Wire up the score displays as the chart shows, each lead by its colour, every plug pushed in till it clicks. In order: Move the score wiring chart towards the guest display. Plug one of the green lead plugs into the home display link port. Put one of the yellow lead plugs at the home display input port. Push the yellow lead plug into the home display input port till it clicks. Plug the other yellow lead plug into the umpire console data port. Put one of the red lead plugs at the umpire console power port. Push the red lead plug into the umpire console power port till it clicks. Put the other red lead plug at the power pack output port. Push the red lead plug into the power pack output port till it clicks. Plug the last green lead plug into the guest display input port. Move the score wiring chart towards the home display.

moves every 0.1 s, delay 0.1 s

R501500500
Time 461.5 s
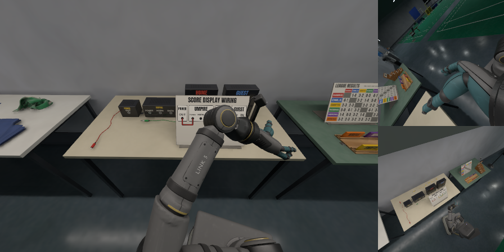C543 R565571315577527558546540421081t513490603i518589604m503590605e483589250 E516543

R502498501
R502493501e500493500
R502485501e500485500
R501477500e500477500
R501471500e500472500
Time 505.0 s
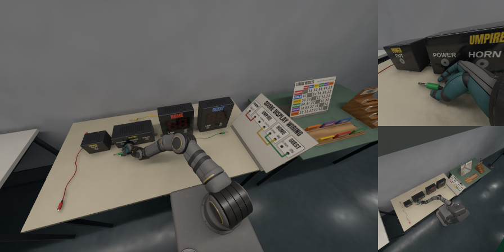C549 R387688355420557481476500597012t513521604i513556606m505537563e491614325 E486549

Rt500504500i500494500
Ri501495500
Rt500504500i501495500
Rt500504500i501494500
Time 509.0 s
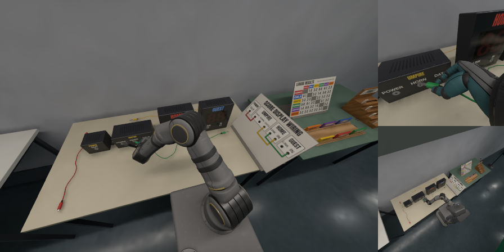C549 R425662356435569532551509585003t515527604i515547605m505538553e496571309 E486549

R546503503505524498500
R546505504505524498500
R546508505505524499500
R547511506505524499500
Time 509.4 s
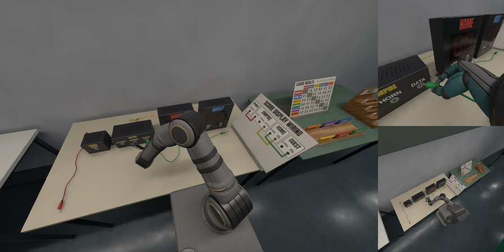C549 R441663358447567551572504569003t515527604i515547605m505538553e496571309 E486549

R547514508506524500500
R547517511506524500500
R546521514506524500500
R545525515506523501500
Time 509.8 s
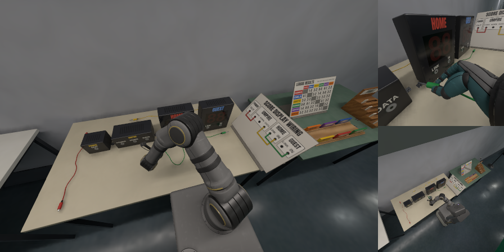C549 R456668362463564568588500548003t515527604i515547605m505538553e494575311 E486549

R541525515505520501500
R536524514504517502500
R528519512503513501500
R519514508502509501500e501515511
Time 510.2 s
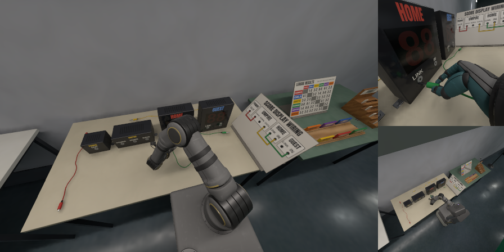C549 R469676366477559577596500529003t514527604i515547605m505538553e492582316 E486549

R511507505
hold
hold
hold
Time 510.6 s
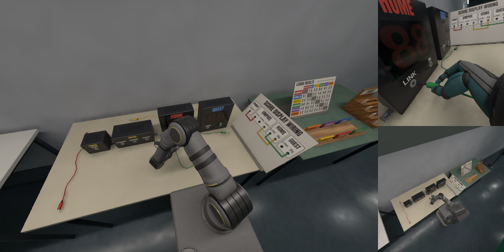C549 R471678368480558579597500525003t515527604i515547605m505538553e493584318 E486549

hold
hold
R500500500
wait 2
R499500502500501500500
R497501505
R496501508500502500500
R496501509
R497500509
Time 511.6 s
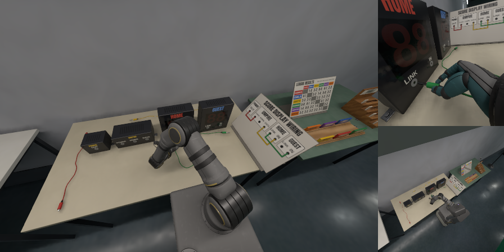C549 R470678369481558579597500523003t514527604i515547605m505538553e492586318 E486549

R498500508
R499500507
R499500507
R500499506
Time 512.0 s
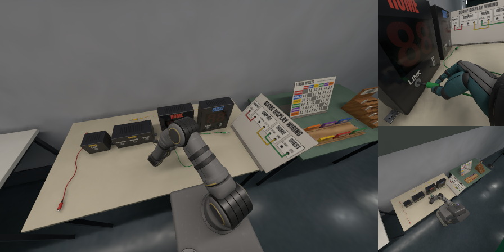C549 R469679372482559579597499523003t514527604i515547605m505538553e492587318 E486549

R500499505
hold
hold
hold
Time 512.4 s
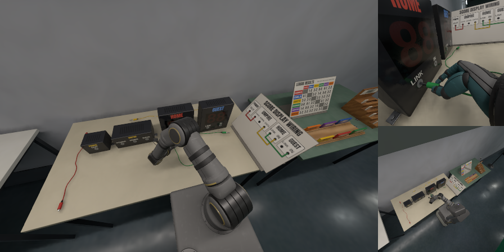C549 R469679373482559579597499523003t514527604i515547605m505538553e492587319 E486549

R500500502t502520492i502482491
R500500504t503530485i504473484
R499500507t504531484i505471483
R499499508t504532484
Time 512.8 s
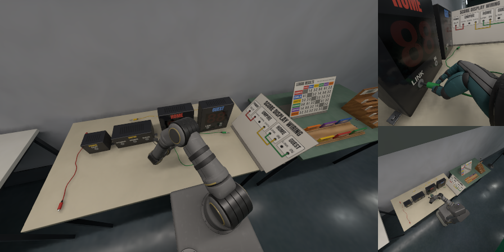C549 R469679374482559579597499523001t514528604i514546605m505538553e492587319 E486549

R499499509t504531484i506470482
R499500509
R498500509
R498500508
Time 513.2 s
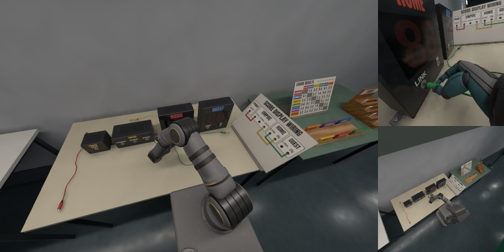C549 R468678376482559579597499523001t514529604i514547605m505538553e492588319 E486549

R498500509
R498501510
R498501511
R498501512
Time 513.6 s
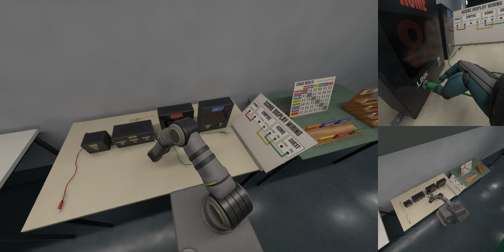C549 R468678378482559579597499523001t513529603i514547605m505538553e492588320 E486549

R498501512
R498501512
R498501511
R498501511
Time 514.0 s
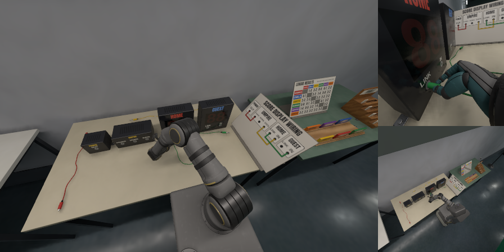C549 R467678380482559579597499523001t513529603i514547605m505538553e492589320 E486549

hold
hold
R500503504
R501503501t506529485i506470481
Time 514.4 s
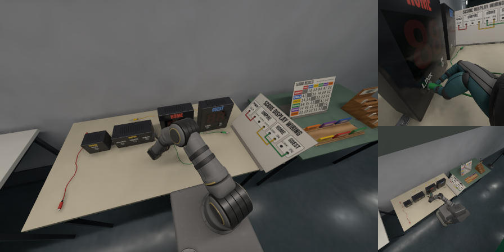C549 R467678381482558579597499523000t511529603i514546605m505538553e492589321 E486549

R502503499
R502502498
R502502498
hold
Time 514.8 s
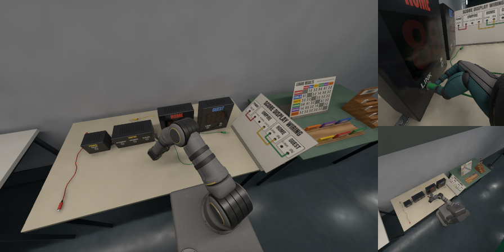C549 R468678379482558579597499523000t513530603i515544604m505538553e492589320 E486549

hold
hold
Rt501516494i502485493
Rt499500500i500499500
Rt498497500i500501500
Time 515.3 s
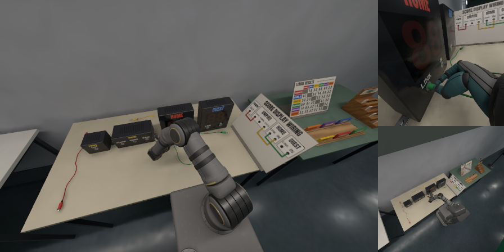C549 R468678379482558579597499523000t515532603i515543604m505538553e492588320 E486549

Rt498496500i499502500
Rt498497500i499503500
Rt498496500i500503500
Rt498491501i499511500m500499504
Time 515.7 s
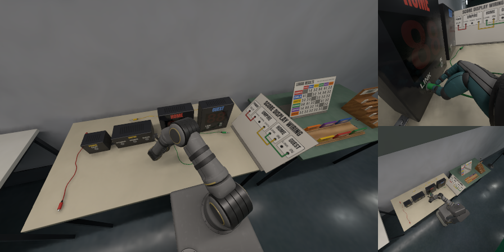C549 R468678379482558579597499523003t515527603i514547605m505538553e492589320 E486549

Rt498491501i499512500
Ri498510500m500499506
Rt499499501i499503501m500499505
Rt500502500m500500505
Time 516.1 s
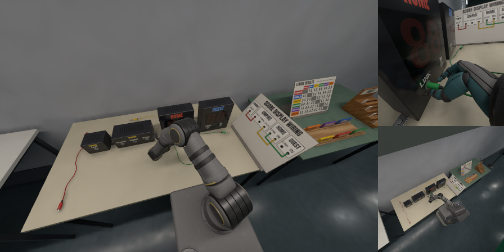C549 R468678379482558579597499523016t513519604i513559605m505536558e492589320 E486549

Rm500501503
R501500499m500500502
R501500498t500501500m500500501
R501499496
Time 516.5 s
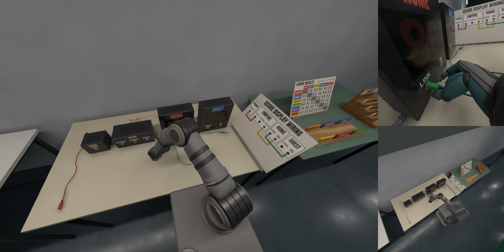C549 R468679379482558579597500523014t513521604i513558606m505536562e492589320 E486549

R502499493
R503499490
R503499488
R503499488
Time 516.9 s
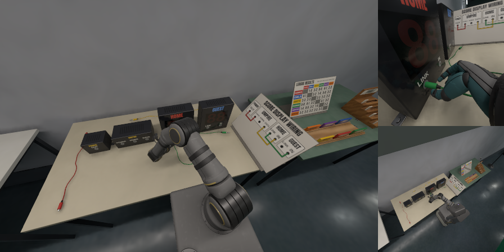C549 R468678376482558579597500523013t513521604i513558606m505536562e492588319 E486549

R502499491
R502499494
hold
hold
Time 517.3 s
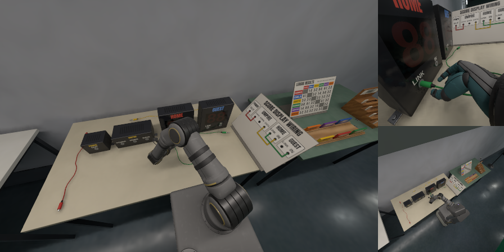C549 R469678373482558579597500523013t513521604i513558606m505536562e492587318 E486549

hold
Rt500497500i500502499
hold
Ri500502500
hold
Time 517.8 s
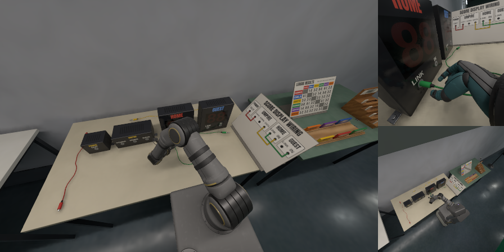C549 R469678373482558579597500523017t512518604i513560605m505536562e492587318 E486549

hold
R501498499
R501497497
R502492493
R503488489
R504481485
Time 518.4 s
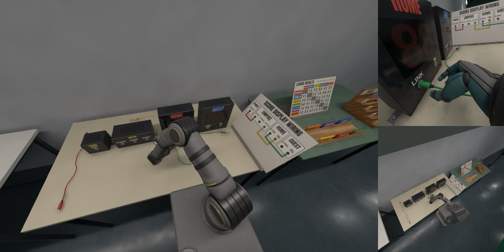C549 R469677372482558579597500523017t512518604i513560606m505536562e493585318 E486549

R505475481
R504466478
R504459476
R503450474
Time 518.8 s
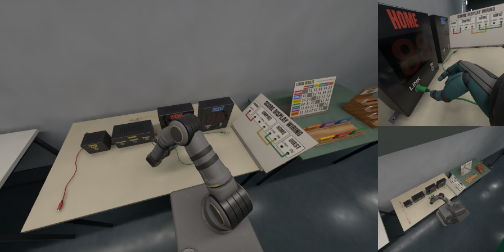C549 R470668365481558579597500523017t512518604i513560606m505536562e495576313 E486549

R502446474
R502446475
R501451479
R501461484
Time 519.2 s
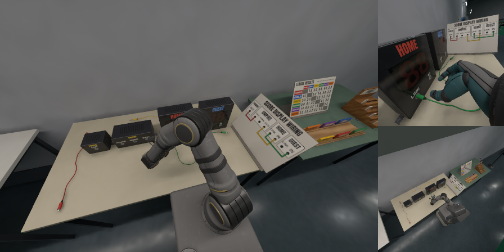C549 R471651357481558579597500523017t513518604i513560606m505536562e502563304 E486549

R501472489
R501484494
hold
hold
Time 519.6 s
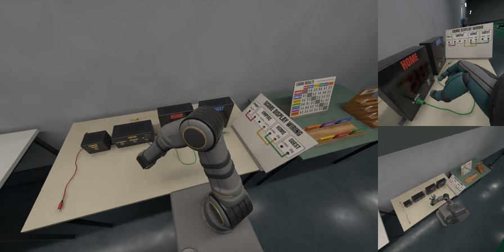C549 R471642353482558579597500523017t513518604i513560606m505536562e505559299 E486549

hold
hold
B503504500
B507511500
B513520500
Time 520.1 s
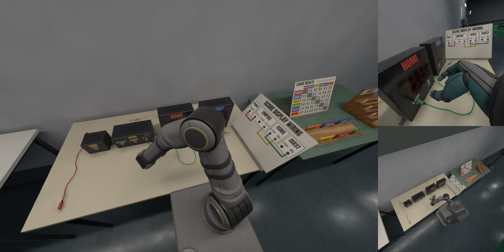C549 R470642353482558579597500523017t513518604i513560606m505536562e503559299 E486549

R498501501 B518529500
B523537500
B528543500
B532549499
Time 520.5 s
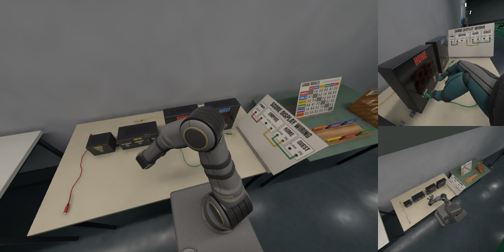C549 R471642353482558579597500523017t513518604i513560606m505536562e502559300 E486549

B535554499
B537559500
B539561500
B541563500
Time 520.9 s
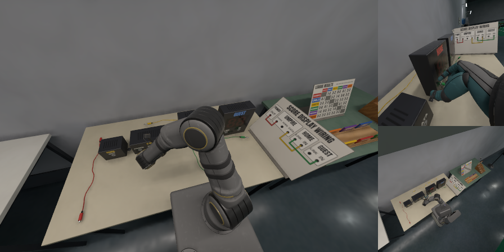C549 R471642353482558579597500523017t513518604i513560606m505536562e501559300 E486549

B541563499
B540563499
B539560500
B537557500
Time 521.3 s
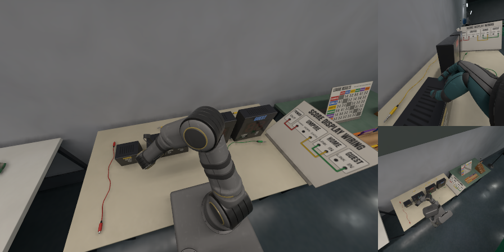C549 R471642353482558579597500523017t513518604i513560606m505536562e502559300 E486549

B534552500
B529547499
B525540500
B521533500
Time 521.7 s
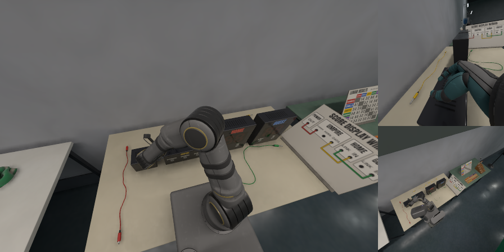C549 R471642353482559579597499523017t513518604i513560606m505536562e503559299 E486549

B516524500
B511516500
hold
hold
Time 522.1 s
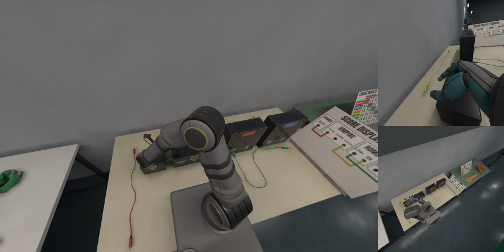C549 R471642353482559579597500523017t513518604i513560606m505536562e505559299 E486549

hold
hold
hold
hold
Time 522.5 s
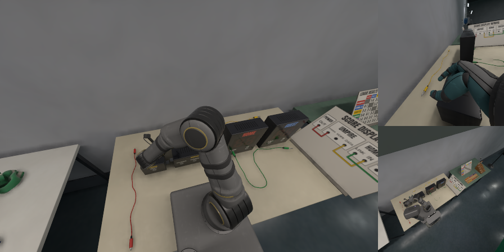C549 R471642353482558579597500523017t513518604i513560606m505536562e505559299 E486549

hold
R501503507501496499500
R501507514502491498500
R503512523503485497500
R505515528503482496500
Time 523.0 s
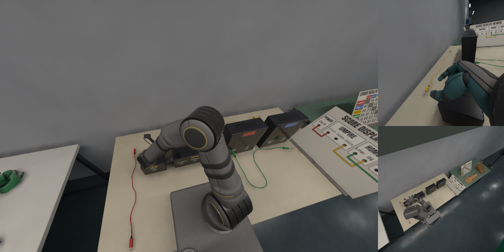C549 R470644355478558579596498528017t513518604i513560606m505536562e505559300 E486549

R507516532504480496500
R509516533504478496500
R511515533505478496500
R513514532504478496500
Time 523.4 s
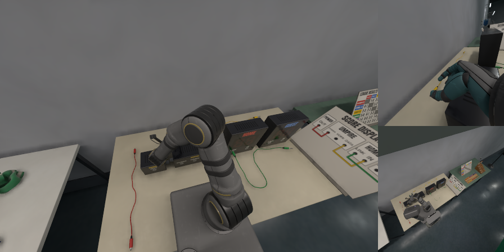C549 R472649365464556575587492548017t513518604i513560606m505536562e506561304 E486549

R515513530504479496500
R516512529504480496500
R518511527503480496500
R518510526503481496500
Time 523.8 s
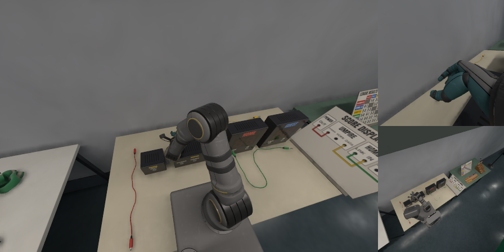C549 R476653375450554567573485567017t513518604i513560606m505536562e510563309 E486549

R519509525503481496500
R519508524503481495500
R519508523502481495500
R519508521501481494500
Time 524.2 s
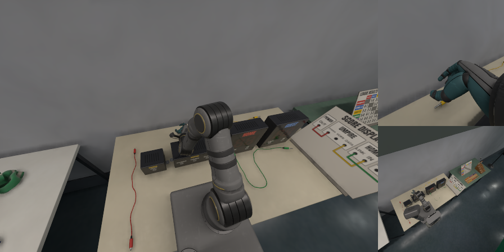C549 R481656383439555557556479580017t513518604i513560606m505536562e515565313 E486549

R519509520500480493500
R519509520499480492500
R518510519498480492500
R516510518497480491500
